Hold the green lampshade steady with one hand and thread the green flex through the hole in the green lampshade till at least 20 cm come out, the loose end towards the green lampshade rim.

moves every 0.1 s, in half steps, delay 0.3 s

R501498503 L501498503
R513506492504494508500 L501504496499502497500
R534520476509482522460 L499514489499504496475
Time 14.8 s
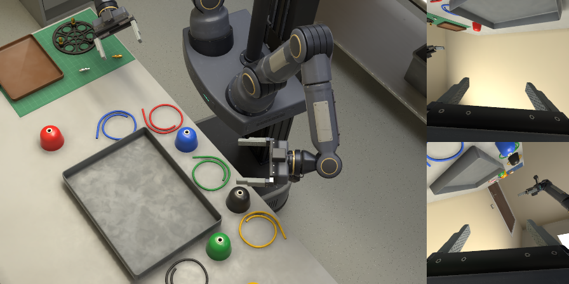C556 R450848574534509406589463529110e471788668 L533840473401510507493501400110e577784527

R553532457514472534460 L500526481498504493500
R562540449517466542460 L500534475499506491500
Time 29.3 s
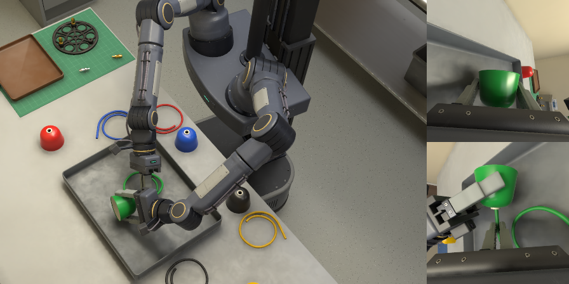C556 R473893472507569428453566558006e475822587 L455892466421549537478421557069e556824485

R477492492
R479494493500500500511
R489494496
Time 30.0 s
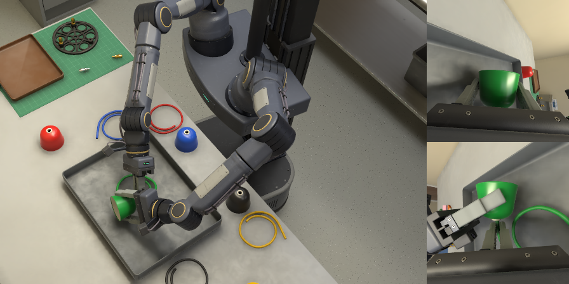C556 R468892470507569428453566559006e474825586 L455892466421549537478421557069e556824485

R501494504
R498482512499498502500
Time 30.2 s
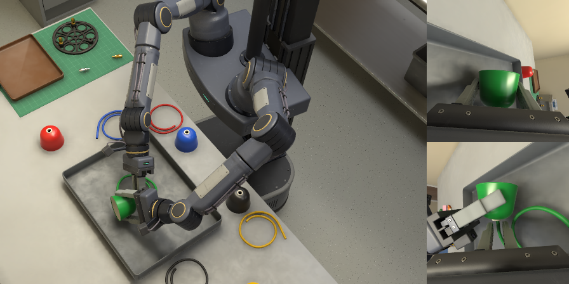C556 R468892470507569428453566559017e474825586 L455892466421549537478421557069e556824485

R497474522501494504500
R504480527504482512500
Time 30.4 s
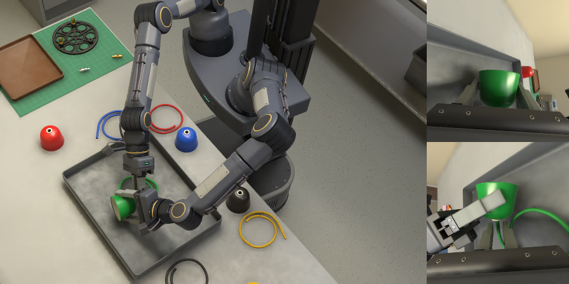C556 R468892470507569428453566559017e474825586 L455892466421549537478421557069e556824485

R514498526510468520500
R521508524514456528500
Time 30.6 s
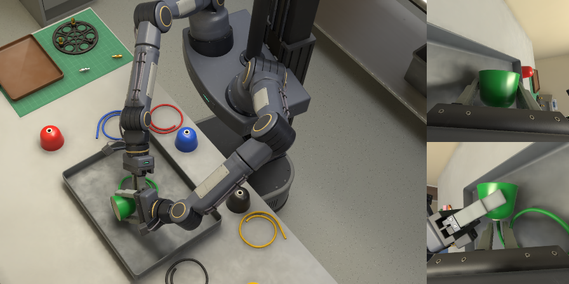C556 R468891471507569428452566558017e474824587 L455892466421549537478421557069e556824485

R525514525515450530500
R526516528517448531500
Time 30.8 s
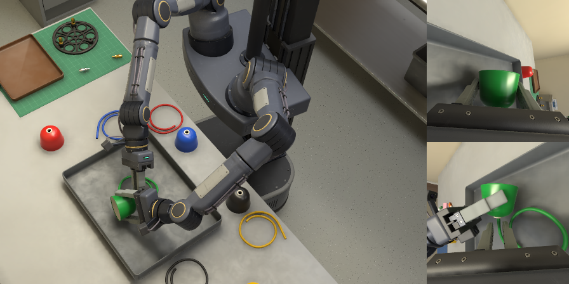C556 R468889473508570429447563556017e473822589 L455892466421549537478421557069e556824485

R523516527517450531500
R525516525516448533500
